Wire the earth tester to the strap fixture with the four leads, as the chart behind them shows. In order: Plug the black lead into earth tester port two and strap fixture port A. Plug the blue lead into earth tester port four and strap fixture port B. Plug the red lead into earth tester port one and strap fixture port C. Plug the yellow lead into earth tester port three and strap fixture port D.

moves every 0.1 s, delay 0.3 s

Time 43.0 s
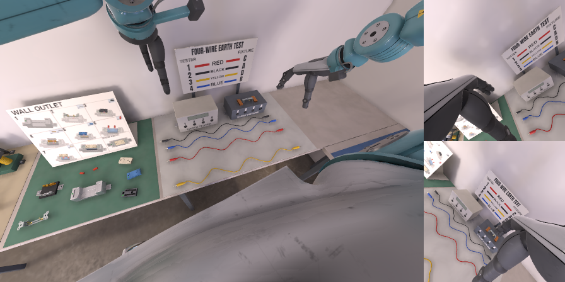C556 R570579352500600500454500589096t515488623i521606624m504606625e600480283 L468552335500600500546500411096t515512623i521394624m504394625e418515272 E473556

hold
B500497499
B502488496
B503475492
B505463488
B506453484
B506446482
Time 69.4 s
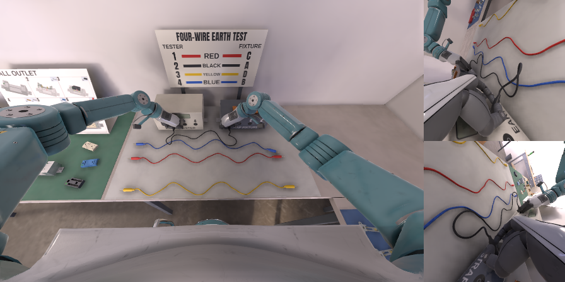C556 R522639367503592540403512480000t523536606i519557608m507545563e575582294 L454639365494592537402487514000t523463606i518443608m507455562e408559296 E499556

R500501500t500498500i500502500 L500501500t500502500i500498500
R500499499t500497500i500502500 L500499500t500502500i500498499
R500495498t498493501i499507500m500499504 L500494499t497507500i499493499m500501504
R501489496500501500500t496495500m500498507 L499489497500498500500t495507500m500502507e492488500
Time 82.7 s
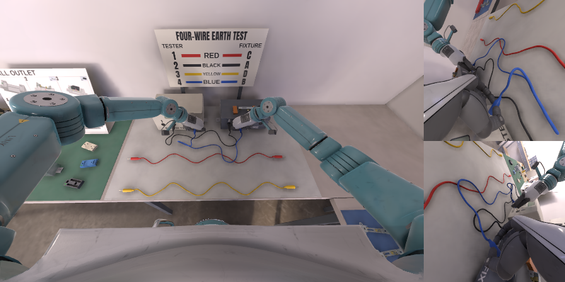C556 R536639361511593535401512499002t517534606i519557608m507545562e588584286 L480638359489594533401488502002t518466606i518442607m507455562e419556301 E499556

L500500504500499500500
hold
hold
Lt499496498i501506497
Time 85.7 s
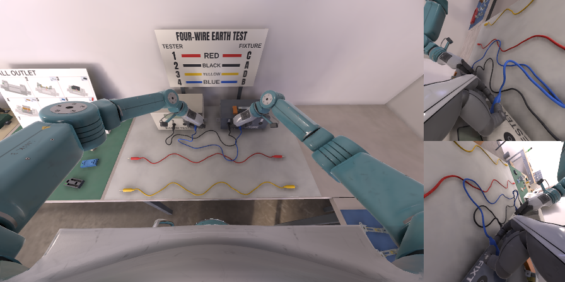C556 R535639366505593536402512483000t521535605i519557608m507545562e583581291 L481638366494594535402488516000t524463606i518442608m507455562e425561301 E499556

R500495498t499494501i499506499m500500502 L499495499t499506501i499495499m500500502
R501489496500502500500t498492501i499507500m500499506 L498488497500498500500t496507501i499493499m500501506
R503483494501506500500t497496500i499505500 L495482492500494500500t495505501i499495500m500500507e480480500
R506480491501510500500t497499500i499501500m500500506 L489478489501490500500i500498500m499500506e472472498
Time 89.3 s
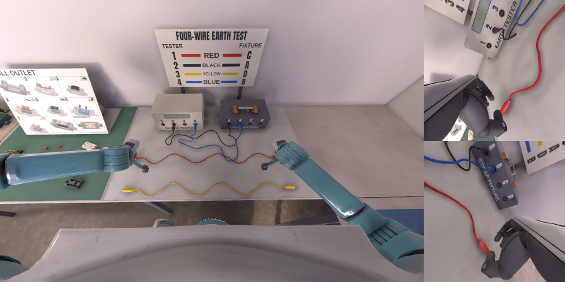C556 R577641327541591499501500600015t518526606i517568607m506544574e604599246 L413640324459591499502500400015t517474606i517432607m506456574e378559267 E499556

R500514500t500502500i500498500 L500514500t500497500i500503500
R500510500t500505500i500496500 L500510500t500495500i500505500
R500507500i500496500 L500508499
Ri500496500 Li501505500
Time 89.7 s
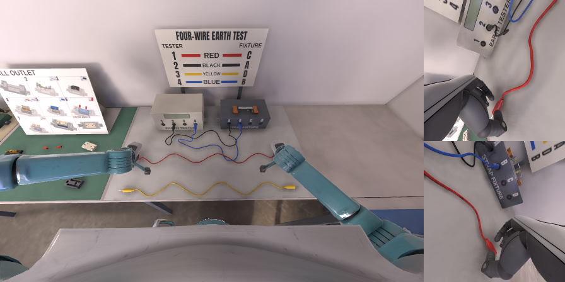C556 R578647327541591500501499600014t518526606i517567607m506544574e602600244 L413647324459591499501500400014t517473606i517432608m506456574e380562269 E499556

Rt500502500i500496500 Li500504501
Ri500496501 Lt500499500i500504501
Rt500502501i500496501 Lt501498500i501504501
Rt500503501i500496501 Lt501497500i501505500
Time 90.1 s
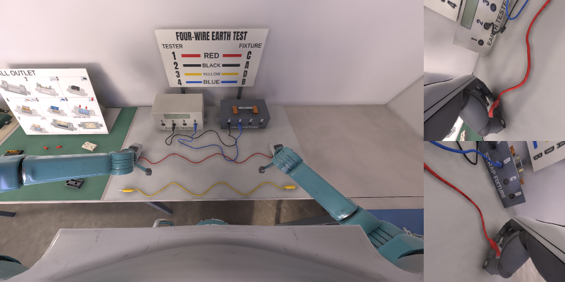C556 R577648327541591500501499600007t517531606i518563607m506544574e602600244 L413648324459591499501500400007t517469606i518437607m506456574e381563269 E499556

R500503498t500503500i500495500 Lt500497500
Rt500503500i500495500 Lt500497500i500505501
R500503499t500500499i500499499 Lt500500499i500501500
R500500499t501503498i501496498m500500498 L500500499t501497497i501504497m500500498
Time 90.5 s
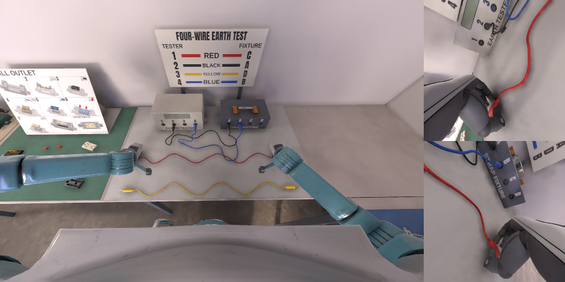C556 R577648327540591501501499600003t517533607i518559608m506544574e602600244 L413648324459591500501500400003t517467606i519441607m506456574e381563269 E499556

R500496499499500499500t501507496i501493496m500500497 L500496498t501492495i501507495m500500497
R501492499m500500497 L500492499500500500500i501508496m500500497
R501490500t501504498i501495498m500500497 L500490500t501494498i501506498m500500497
R500494500i501496499m500500497 Lt500497499i500503499m500500497
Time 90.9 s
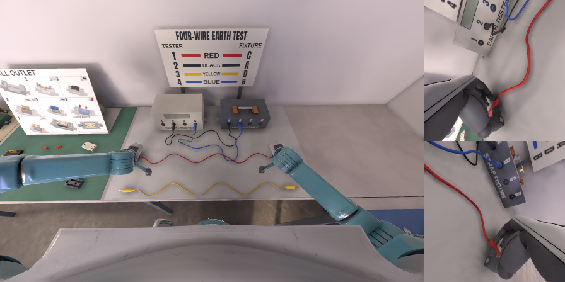C556 R577647327541591500501500600001t518534606i518558607m507544572e602600244 L414647324459591499501499400002t518466605i519442607m506456572e380562268 E499556

Rt500503499m500500497 Lm500500497
Rm500500497 Lt500497499m500500497
Rm500500497 L500500500m500500497
R500498500 L500498500500501500500
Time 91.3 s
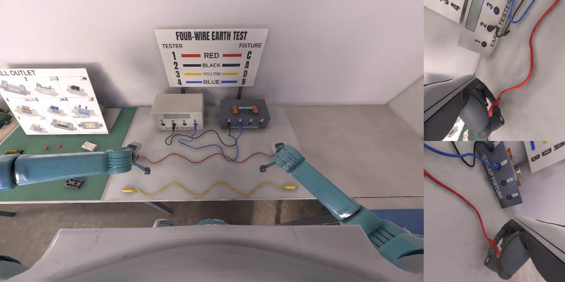C556 R577645327541591500501500600001t518534606i519558608m507544569e602600245 L413645324459591499501500400001t518466606i518442607m506456569e380561268 E499556

R500492500500496500500i500496498m500500497 L500492500500504500500m500500497
R500485501499491500500 L500485501499509500500t500496499i501505499
R499479502499486499500 L501479502499514500500
R497476503499483499500m500501498 L503476503499517500500i501505498m500499498
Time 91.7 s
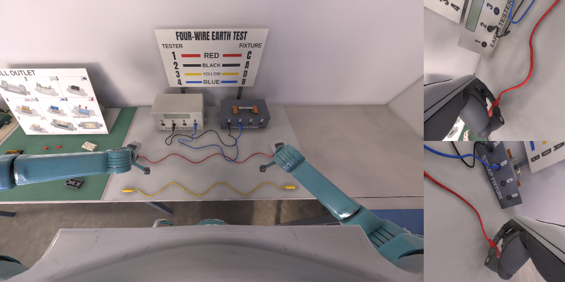C556 R577643327541591501499500600001t518534606i519558608m507544565e603599245 L413644324459591500499500400002t518466606i518442607m506456565e379560267 E499556

R495476504499481499500 L504476505498518500500
R494477506498481499500 L506477507498518500500
R491479509498481499500 L509479510498518501500
R488481512499481500500 L512482512498519501500e498486502
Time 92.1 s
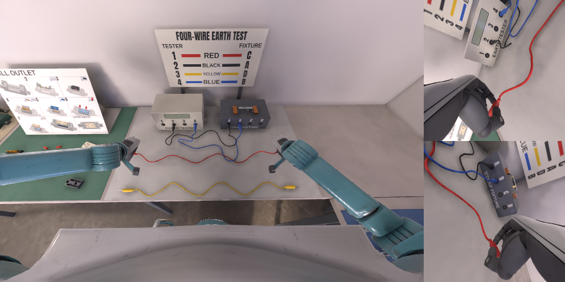C556 R576634328541591509476501597002t518534606i518557608m507545563e611593246 L415634325460591508476497403002t517466606i519443608m506455563e374553262 E499556

R486485514499482500500 L514486514498519500500
R485489516499482499500 L515489516498518500500
R483492517498481499500 L516493517498518500500
R483495517498481499500 L516495518498518500500
